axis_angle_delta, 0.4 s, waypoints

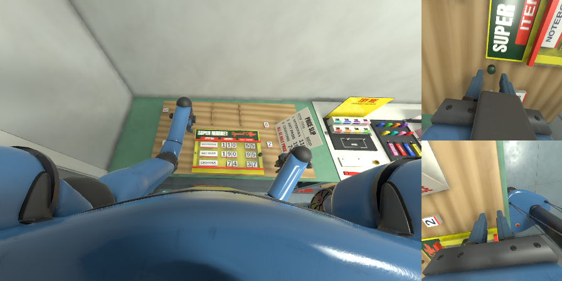R 313 -371 889, 0 0 -100, -100 0 0, 24. L 573 150 882, -1 0 -100, -100 8 0, 38. Base. Camera 93 2 1667, 44 1 -90, 3 -100 0

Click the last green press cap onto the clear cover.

left position: 0.0 -0.2 -3.8
base: 0.0 0.0 0.0
